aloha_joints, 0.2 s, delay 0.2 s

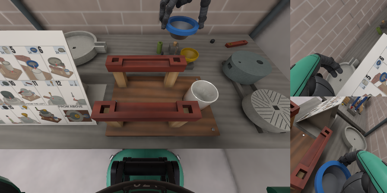R joints 101 42 -52 93 106 -91 -32, 544 -107 238, 1 0 -100, 8 100 0, 92, tips 15 -9 124, 24 99 126, 6 97 125, -10 42 56, -22 42 51. L joints 24 66 49 121 96 -96 -1, 433 380 298, 23 -11 -97, -88 41 -26, 50, tips 15 -14 124, 24 -79 126, 6 -79 126, -10 -40 66, -21 -39 59. Torso joints 101. Base. Head 0 42. Camera 221 0 384, 48 0 -88, 0 -100 0
[0.418, 1.160, 0.863, 2.112, 1.670, -1.672, -0.017, 0.52, 0.015, -0.014, 0.124, 0.024, -0.079, 0.126, 0.006, -0.079, 0.126, -0.010, -0.040, 0.066, -0.021, -0.039, 0.059, 1.766, 0.731, -0.913, 1.622, 1.848, -1.587, -0.556, 0.96, 0.015, -0.009, 0.124, 0.024, 0.099, 0.126, 0.006, 0.097, 0.125, -0.010, 0.042, 0.056, -0.022, 0.042, 0.051, 0.101, 0.000, 0.000, 0.000, -0.001, 0.734]

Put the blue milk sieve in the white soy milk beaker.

[0.419, 1.161, 0.863, 2.112, 1.670, -1.672, -0.016, 0.52, 0.015, -0.014, 0.125, 0.024, -0.079, 0.126, 0.006, -0.079, 0.126, -0.010, -0.040, 0.066, -0.021, -0.039, 0.059, 1.636, 0.960, -0.821, 1.868, 2.080, -1.689, -0.781, 0.80, 0.015, 0.006, 0.127, 0.023, 0.093, 0.127, 0.006, 0.086, 0.125, -0.010, 0.042, 0.056, -0.022, 0.042, 0.051, 0.100, 0.000, 0.000, 0.000, 0.002, 0.734]
